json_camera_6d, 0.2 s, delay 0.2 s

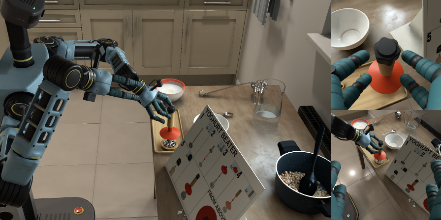R -135 -66 1062, 44 8 89, 87 22 -45, 112, tips 19 -66 131, 19 66 131, -19 66 131, -19 -66 131. L 6 15 1479, 71 67 23, -26 55 -79, 40, tips 19 28 131, 19 -29 131, -19 -28 131, -19 28 131. Base. Camera 1778, 3 -82 -58
{"right": {"position": [-0.135, -0.066, 1.062], "rotation": [0.230, -0.973, -0.022, 0.866, 0.215, -0.450], "gripper": 0.112, "thumb": [0.019, -0.066, 0.131], "index": [0.019, 0.066, 0.131], "middle": [-0.019, 0.066, 0.131], "ring": [-0.019, -0.066, 0.131]}, "left": {"position": [0.006, 0.015, 1.479], "rotation": [0.656, -0.501, -0.565, -0.264, 0.548, -0.793], "gripper": 0.040, "thumb": [0.019, 0.028, 0.131], "index": [0.019, -0.029, 0.131], "middle": [-0.019, -0.028, 0.131], "ring": [-0.019, 0.028, 0.131]}, "base": [0.000, 0.000, 0.000]}

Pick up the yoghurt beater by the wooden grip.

{"right": {"position": [-0.135, -0.066, 1.062], "rotation": [0.230, -0.973, -0.021, 0.866, 0.214, -0.451], "gripper": 0.112, "thumb": [0.019, -0.066, 0.131], "index": [0.019, 0.066, 0.131], "middle": [-0.019, 0.066, 0.131], "ring": [-0.019, -0.066, 0.131]}, "left": {"position": [0.007, 0.017, 1.479], "rotation": [0.635, -0.531, -0.561, -0.242, 0.553, -0.797], "gripper": 0.040, "thumb": [0.019, 0.028, 0.131], "index": [0.019, -0.029, 0.131], "middle": [-0.019, -0.027, 0.131], "ring": [-0.019, 0.028, 0.131]}, "base": [0.000, 0.000, 0.000]}
